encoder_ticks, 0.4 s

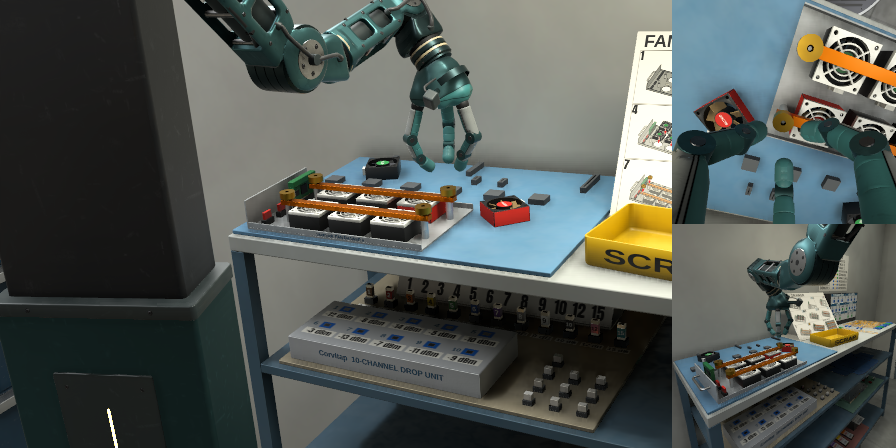R joints 25 34 68 -41 -102 -94, 484 -264 992, 0 0 -100, 49 87 0, 36, tips 0 -27 153, 23 13 152, -23 13 152. Torso joints 834. Base. Camera -959 -509 1444, 90 27 -35, 25 -96 -11
2330,2434,2817,1584,889,981,36,0,-27,153,23,13,152,-23,13,152,834,0,0,2048

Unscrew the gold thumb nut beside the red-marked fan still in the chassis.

2361,2588,2438,1724,796,1504,37,0,-27,152,23,13,152,-23,14,152,834,0,0,2048
